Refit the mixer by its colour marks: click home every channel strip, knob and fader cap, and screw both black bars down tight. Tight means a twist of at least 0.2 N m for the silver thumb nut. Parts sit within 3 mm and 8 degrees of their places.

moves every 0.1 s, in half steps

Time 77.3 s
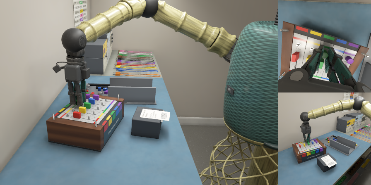C522 R446600466501600501524499597015e512512561

R502528502
R500530502500502500500e494516503
R502534502e492520503
R502536502
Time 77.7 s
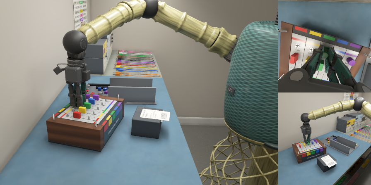C522 R446601466500600500525500597015e512514561

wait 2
R502526502
R500516502
R500506502
R502496502
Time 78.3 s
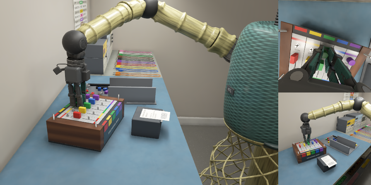C522 R445601466500600500525500597015e512513561

hold
R502494500
hold
hold
R502494502500500500510
